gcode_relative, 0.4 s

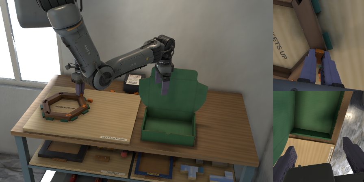R 462 12 271, 0 0 -100, 0 -100 0, 94. L 101 355 62, -10 -9 -99, 77 62 -14, 15. Base. Camera 64 -1164 1007, 20 83 -53, 98 -21 3

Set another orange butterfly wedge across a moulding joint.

T2 G91 G1 X-1.8 Y-1.7 Z-2.9 A3.1 B-4.0 C-0.1 S0.0
